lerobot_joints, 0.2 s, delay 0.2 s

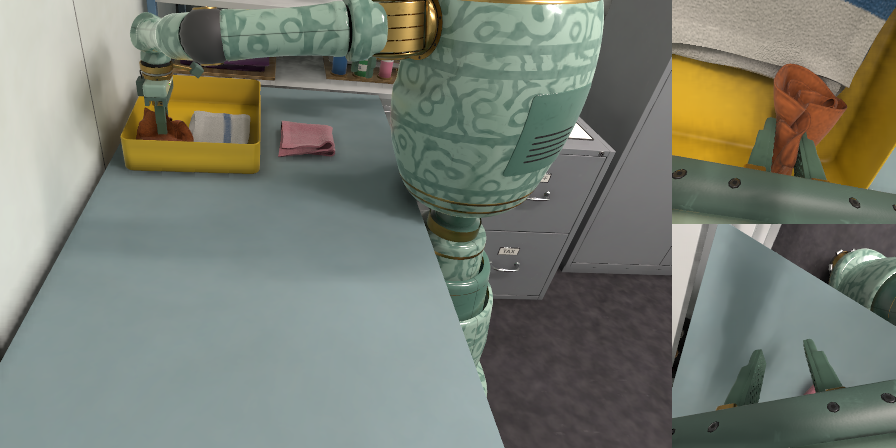R joints 83 19 -80 95 -143 117 114, 473 -44 934, 0 2 -100, -98 -19 0, 44. L joints 83 67 -92 72 -116 88 -138, 489 523 864, -1 0 -100, -89 47 1, 20. Torso joints 314. Base. Camera -596 862 1431, 62 -51 -60, -57 -81 11
{"right_j1.pos": 82.9, "right_j2.pos": 18.9, "right_j3.pos": -79.8, "right_j4.pos": 94.8, "right_j5.pos": -142.6, "right_j6.pos": 117.0, "right_j7.pos": 113.9, "right_grip.pos": 40, "left_j1.pos": 83.2, "left_j2.pos": 67.2, "left_j3.pos": -91.9, "left_j4.pos": 72.0, "left_j5.pos": -116.5, "left_j6.pos": 88.0, "left_j7.pos": -138.5, "left_grip.pos": 18, "t1.pos": 314.1, "forward.pos": 0.0, "left.pos": 0.0, "turn_left.pos": 0.0}

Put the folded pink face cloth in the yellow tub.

{"right_j1.pos": 82.9, "right_j2.pos": 18.9, "right_j3.pos": -79.8, "right_j4.pos": 94.7, "right_j5.pos": -142.6, "right_j6.pos": 117.0, "right_j7.pos": 113.8, "right_grip.pos": 40, "left_j1.pos": 83.0, "left_j2.pos": 66.6, "left_j3.pos": -91.7, "left_j4.pos": 71.5, "left_j5.pos": -116.3, "left_j6.pos": 87.6, "left_j7.pos": -138.4, "left_grip.pos": 40, "t1.pos": 314.1, "forward.pos": 0.0, "left.pos": 0.0, "turn_left.pos": 0.0}
